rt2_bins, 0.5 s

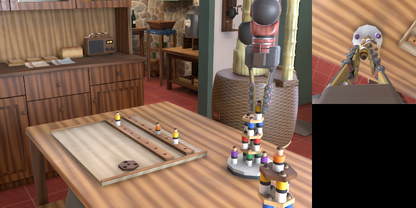R 350 557 218, 0 0 -100, 70 -72 0, 22. Base. Camera 981 1478 537, -30 -91 -28, -95 32 -2

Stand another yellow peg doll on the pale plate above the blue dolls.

0 128 128 137 128 128 128 200 128 128 128
